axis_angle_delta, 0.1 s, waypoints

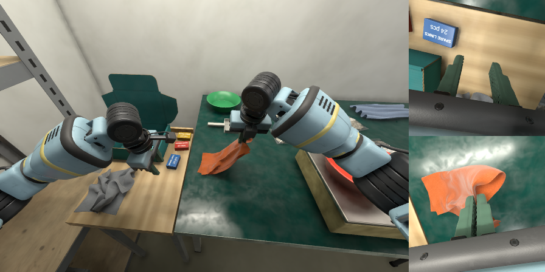R 601 -93 160, 24 2 -97, 1 -100 -2, 3. L 502 189 111, 17 -11 -98, -98 4 -17, 37. Base. Head 5 42. Camera 214 7 517, 74 6 -67, 9 -100 0

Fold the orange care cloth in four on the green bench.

right position: -0.1 0.4 3.8; rotation: 0.27 0.96 0.01 1.1; gripper: 0.6
left position: -1.8 2.7 0.3; rotation: -0.20 -0.67 0.71 1.9; gripper: 3.3
base: 0.0 -0.1 0.0
head: -0.5 0.1
